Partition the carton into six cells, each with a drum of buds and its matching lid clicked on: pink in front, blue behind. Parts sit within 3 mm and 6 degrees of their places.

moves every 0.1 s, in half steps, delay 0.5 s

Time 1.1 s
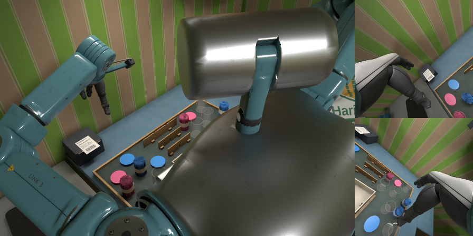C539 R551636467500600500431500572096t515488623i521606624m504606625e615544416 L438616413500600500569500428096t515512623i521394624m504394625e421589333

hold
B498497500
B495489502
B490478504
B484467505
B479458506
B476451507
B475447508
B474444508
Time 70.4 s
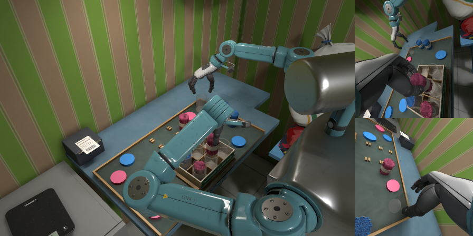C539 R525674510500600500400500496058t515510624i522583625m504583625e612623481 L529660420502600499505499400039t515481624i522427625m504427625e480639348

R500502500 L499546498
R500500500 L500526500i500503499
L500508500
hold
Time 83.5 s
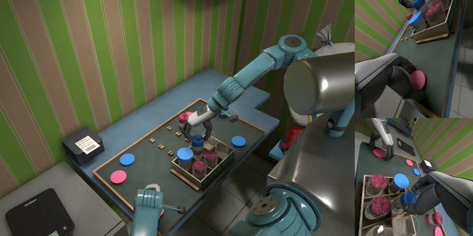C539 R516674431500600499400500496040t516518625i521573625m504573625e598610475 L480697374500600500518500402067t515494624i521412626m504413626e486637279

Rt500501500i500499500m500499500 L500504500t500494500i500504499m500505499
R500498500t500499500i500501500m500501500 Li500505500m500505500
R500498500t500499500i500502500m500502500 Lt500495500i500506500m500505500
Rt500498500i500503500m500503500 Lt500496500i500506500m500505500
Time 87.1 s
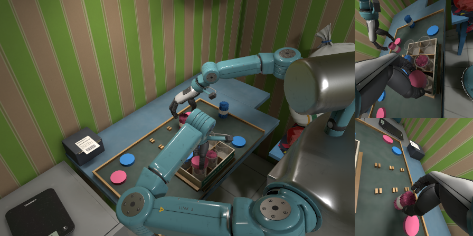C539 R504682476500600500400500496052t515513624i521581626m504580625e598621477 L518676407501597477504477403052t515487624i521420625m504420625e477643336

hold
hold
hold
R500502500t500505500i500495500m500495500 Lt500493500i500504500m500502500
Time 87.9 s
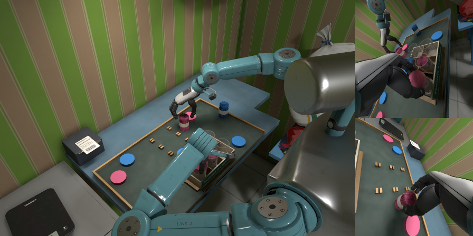C539 R504682476500600500400500496052t515513624i521581626m504580625e599621477 L518678407500600498504498400052t514487624i521421625m504420625e477647326

R500498500t500499500i500498499m500495500 L500494500t500502500i500497500m500497500
R500492500t500502500i500496499m500500499 L498484501496500500500t501505500i500495500m500495500
R500484500t500507499i500495499m500500499 L498474501490500499500t501504500
R502472499t500513498i500493499m500499499 L500472496486500499500i500497500
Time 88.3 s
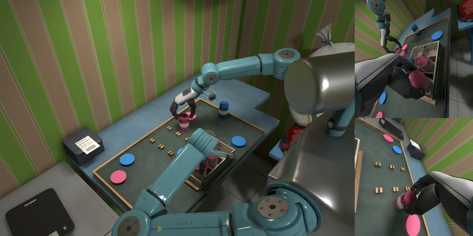C539 R504682476500600500400500496042t516518624i521575626m504575625e598621477 L518679407500600498504498400055t514489624i521420625m504419625e477647326

R502464496m500497500 L501474486481500499500
R507456492t501512498i499492498m500496499 L501482467483500498500
R513454486i499491498 L502492452488500500500
R517458478 L500504461
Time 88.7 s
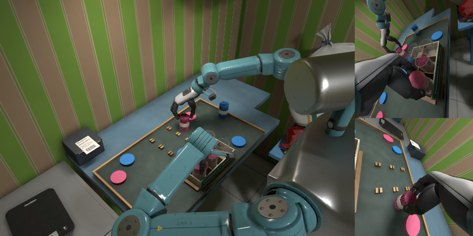C539 R504681476500600500400500496041t515517625i521572625m504572625e599621477 L518676407500600496504496400062t515492624i521415625m504415625e476645328

R521462472 L501512481497500499500
R524468470e524472505 L501530495
R528472468e528470504 L501544497
R527474466 L500542496
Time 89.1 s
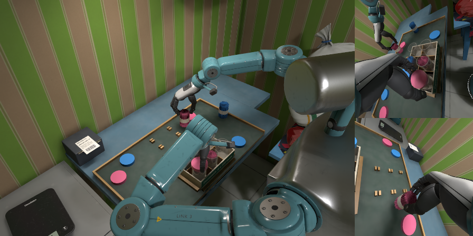C539 R505673475500600500400500496038t515519624i521572626m504572625e601616478 L518672402501599484504484401065t515494624i521414625m504413625e475641329

R525478467 L499534494i500496501m500496501
R526480469 L499514494i500494501
R529480467 L498492492m500494502
R530480464 L489478497491500501500i500494501m500494501
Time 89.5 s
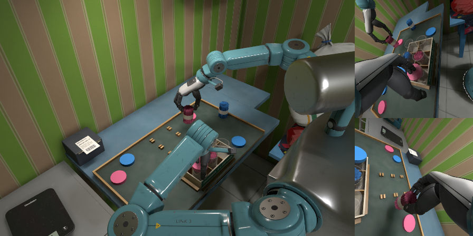C539 R510665469500600500400500496038t515519624i521572625m504572625e606610479 L518674398501599485504485401063t515494624i521416625m504416624e475642325

R531482461 L476468502497498502500m500497501
R531484461e516480500 L447472508501494502500i500501500m500501500
R531488461e521480500 L416482512503492501500
R531490461 L392492514505488501500
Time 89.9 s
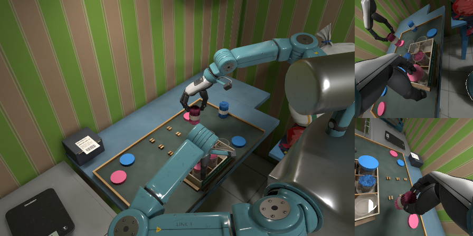C539 R516661461500600500400500496038t515519624i521572625m504572625e611607479 L518674398501599486504486401064t515494624i521415625m504415625e475642325

R531490461 L381500514508488502500t500499500i500501500
R531490461 L375506515510488501500
R531494461 L375512515508488502500
R532496460 L377518516508488502500e501500486
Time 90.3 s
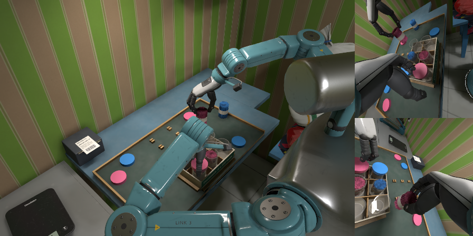C539 R522657454500600500400500496038t515519624i521572625m504572625e614604480 L512669398501599484506484401068t515494624i521411626m504411626e474639324

R532498460 L377522516509486504500e500500496
R532500460 L379528515509486504500
R531502461e508488498 L384536515508488502500
R525508467 L401542513506490503500
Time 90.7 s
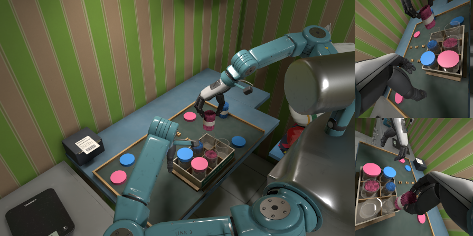C539 R529655445500600500400500496038t515519624i521572625m504572625e619601479 L484669402502599490516490402066t515493624i521413625m504412626e474639314

R520514475 L425546511506492503500
R513518486 L454544508
R506516494t502511498 L478538506
R502512499 L492526502501498502500
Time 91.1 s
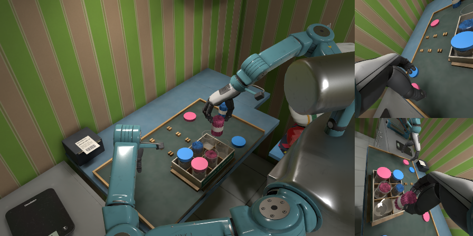C539 R536655436500600500400500496038t515519624i521572625m504572625e621599479 L458674406501600496525496403066t515493624i521413625m504412626e474640315

R500508500 L498516501
hold
hold
hold
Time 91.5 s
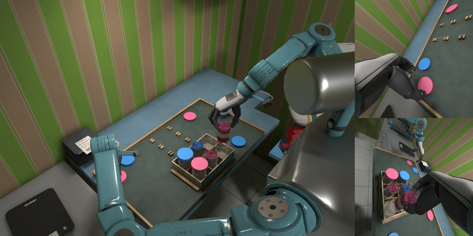C539 R540657432500600500400500496038t515519624i521572625m504572625e620600479 L443683408501600499529499404066t515493624i521413625m504412626e475643318

R498506501499500498500t501509499i500493499 L502514499
R497512502498498497500t501508499i500494499m500498500 L501530497
R496518500t501507499i500495499 L501544497
R499526498t500506499 L500546500
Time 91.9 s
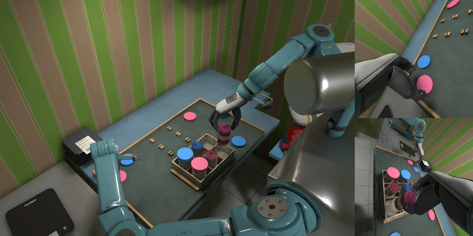C539 R540659432500600500400500496038t516519624i521572625m504572625e620600479 L443686408500600500530500405066t515493624i521413625m504412626e475644318

R502548499t500505499i499496499 L501536502
R501566502m500499499e490530506 L501520502
R500564500 L500510500
R502548499t500505500
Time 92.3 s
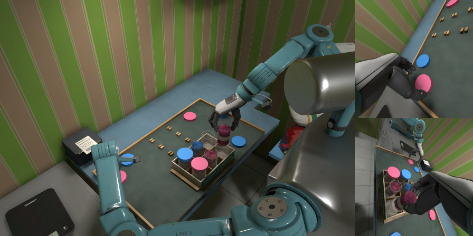C539 R540660432502600499400502495039t516518624i521572626m504572625e620601480 L443689408500600500530500405066t515493624i521413625m504412626e476646318

R502526499m500499500
Ri500497500
hold
hold
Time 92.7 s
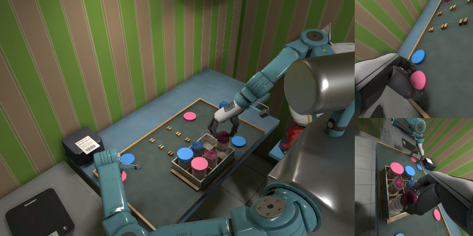C539 R540671432502600499400502495039t516518624i521572625m504572625e617608481 L443697408500600500530500405066t515493624i521413625m504412626e477649318

Rt500502500i500498500m500499500 L500502500t500495500i500505500m500505500
R500498500t500499500i500500499m500499500 L500504500
Rt500499500i500501500m500501500 L500504500t500495500i500505500m500505500
R500498500t500498500i500502500m500502500 Lt500496500i500505500m500505500
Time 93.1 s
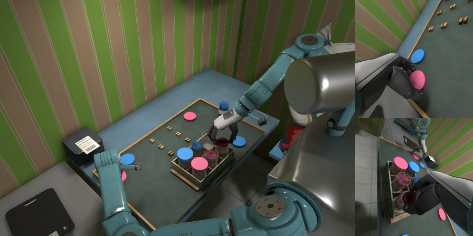C539 R540676431502600499400502495040t516518625i521572626m504572625e616610481 L443697408500600500530500405066t515493624i521413625m504412626e477649318

Rt500498500i500502500m500503500 Lt500496500i500505500m500505500
R499496503t500497500i500503500m500503500 L500500500t500501500i500500499m500506500
R500482512t500497500i500506500m500506500 L502482499i500499500m500506500
R504470528 L504460500t500497500i500502500m500501499
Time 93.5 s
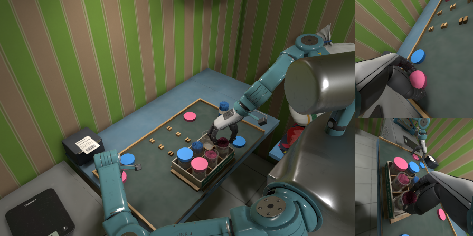C539 R540676431502600499400502495041t516516625i521573625m504572625e616610481 L443697408500600500530500405058t515489624i521417625m504416626e477649318

R509464555t499499500 L525436504499502498500t500490499i500506500m500500499
R513466583 L552426509496506498500t501484499i500509499m500501499
R516472607 L581426516495508499500m500504499e489470502
R517480620501500502500 L602436517493508500500t501486499i499509499m500506499e492472509
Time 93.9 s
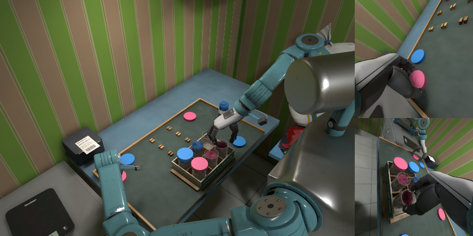C539 R540675432502600499400502495046t516514625i521576626m504575625e617609481 L443697408500600500530500405055t515489624i521419625m504420626e477648318

R518486626t500501500 L615448519490510499500
R519490628 L621456522489512497500
R519498628 L623466521489512497500
R520502625503500501500e521514500 L623470521491510496500
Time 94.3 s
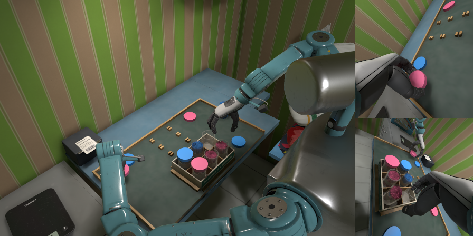C539 R542668446502600499400502495052t515513625i521580626m504580625e631607482 L451683409501600498527498404052t515487624i521420625m504419625e475643318

R518508610e507512500 L626476522491510496500
R513514590e501514502 L626480522489512497500
R508522562e497512502 L626484522490512499500
R506524538e498508501 L623492521490512499500
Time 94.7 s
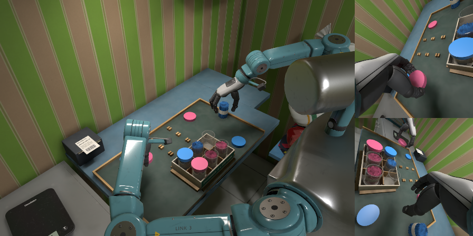C539 R546665473501600499400501495052t515513625i521580626m504580625e642611482 L476672413501600491520491402051t515486624i521421625m504420625e475640324

R503518517 L611496519492510498500
R500514504 L592504516494508497500
L564512511496506498500
L539518507t500487498i500509499
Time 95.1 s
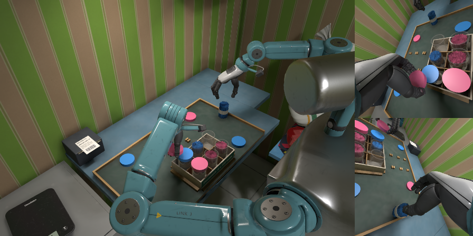C539 R549667495500600499400500495052t515513625i521580626m504580625e642614482 L503668417501599484512484402051t515486624i521421625m504420625e477638340

L518518503499502498500
L505514501
L500508500
hold
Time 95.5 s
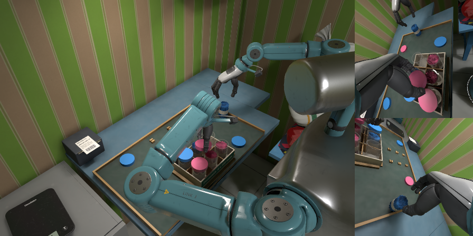C539 R550671498500600500400500495052t515513625i521580626m504580625e642615482 L525667420500598479505479402051t516486624i521421625m504420625e482638354

hold
R500514500 L500512500
R499530498 L500524500e500506496
R499542498 L500524500
